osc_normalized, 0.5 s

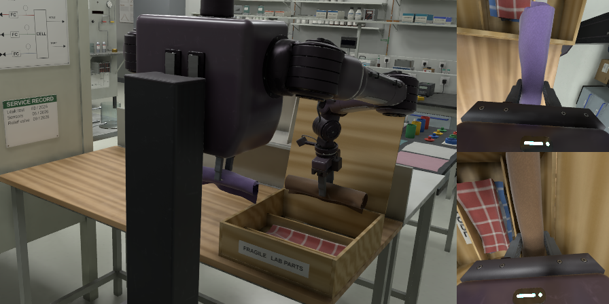R 566 -75 1025, 21 -1 -98, 98 0 21, 43. L 397 205 1046, -17 0 -99, -99 0 17, 41. Base. Camera -799 -624 1544, 80 54 -28, 57 -82 4

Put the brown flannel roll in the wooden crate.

[-0.021, -0.012, -0.345, 0.004, -0.005, -0.015, 0.29, 0.000, 0.000, 0.000, 0.000, 0.000, 0.000, 0.33, 0.000, 0.000, 0.000]
